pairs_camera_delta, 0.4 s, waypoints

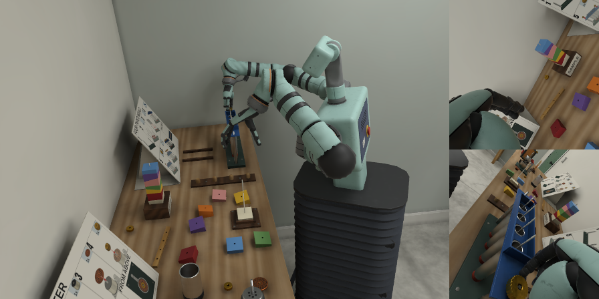R 23 -197 1837, 8 88 47, -33 47 -82, 21, tips 13 16 104, 13 62 105, 6 36 62. L 52 -17 1135, 8 96 27, 99 -6 -10, 81, tips 13 10 103, 18 -89 104, 3 -90 105. Base. Camera 1748, -9 -88 -47

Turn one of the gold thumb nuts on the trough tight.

R: position x=+0 y=+0 z=+0 rotation rx=+0.3 ry=-0.1 rz=-0.5 grip=-6 thumb thumb_x=+0 thumb_y=+4 thumb_z=+0 index index_x=+0 index_y=-5 index_z=+0 middle middle_x=+0 middle_y=+0 middle_z=+0 | L: position x=+0 y=+0 z=+0 | base forward=+0 left=+0 turn_left=+0.0
